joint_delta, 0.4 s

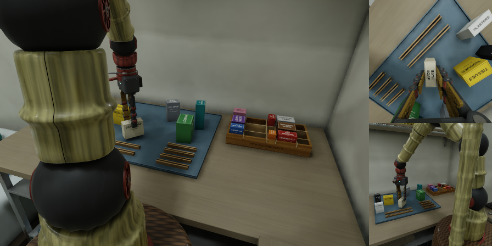R joints -11 9 33 94 0 44 65, 559 100 86, 0 0 -100, 82 58 0, 30. Torso joints 143. Base. Camera -209 -159 515, 87 7 -49, 9 -100 1

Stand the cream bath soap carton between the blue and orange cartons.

R568454460502501585495496 B500500500
